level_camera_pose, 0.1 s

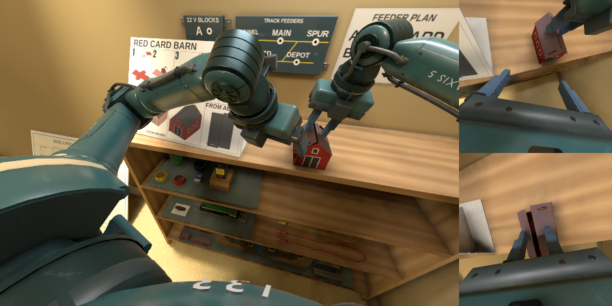R 230 240 391, -7 95 29, 95 15 -27, 35. L 102 218 302, 47 79 40, 74 -10 -66, 99. Base. Camera 331, 0 64 77, 100 0 0
R558560348493595529595515473035 L525554326547579540574490434099 B500500500

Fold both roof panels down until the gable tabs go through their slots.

R557562348490595530595518473035 L525555326
